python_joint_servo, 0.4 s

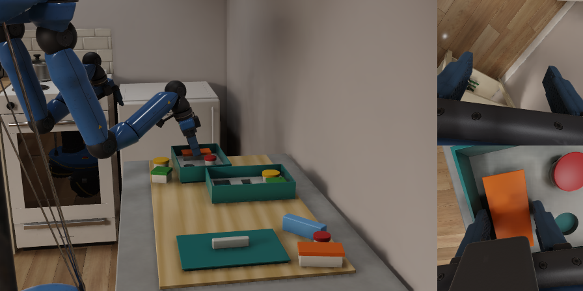R joints -2 13 108 -9 -106 26, 547 -233 61, 25 -14 -96, -46 -89 0, 59. L joints 11 9 126 0 -114 -98, 496 299 126, 35 7 -93, 93 4 36, 94. Torso joints 643. Base. Camera -540 -1752 627, 59 75 -28, 79 -62 -1
right.servo_j([-0.031, 0.233, 1.880, -0.149, -1.855, 0.447])
right.gripper.move(0.059)
left.servo_j([0.196, 0.160, 2.201, -0.003, -1.994, -1.718])
left.gripper.move(0.094)
torso.move(0.643)
base.move(0.000, 0.000, 0.000)

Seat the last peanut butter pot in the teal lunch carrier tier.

right.servo_j([-0.020, 0.269, 1.930, -0.150, -1.938, 0.424])
